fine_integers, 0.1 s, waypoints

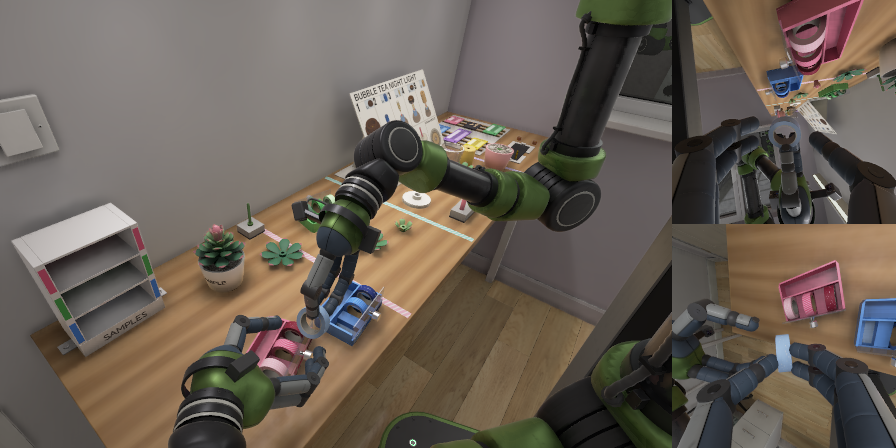R 362 85 966, 15 40 -90, -14 -90 -42, 11, tips 0 -14 144, 12 14 145, -12 14 146. L 376 140 947, -18 -90 -40, 91 -30 27, 54, tips 0 36 145, 12 -35 147, -12 -35 146. Base. Camera 240 413 1354, 24 -78 -58, -95 -32 4
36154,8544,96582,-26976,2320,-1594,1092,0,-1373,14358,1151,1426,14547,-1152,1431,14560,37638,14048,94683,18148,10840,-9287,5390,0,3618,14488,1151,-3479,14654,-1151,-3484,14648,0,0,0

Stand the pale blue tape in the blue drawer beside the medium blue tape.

35692,5699,95495,-28151,2681,-1009,0,0,-743,14121,1151,753,14328,-1151,760,14343,37980,15515,95374,18161,10830,-9294,6109,0,4017,14588,1152,-3872,14655,-1151,-3882,14648,28,29,9
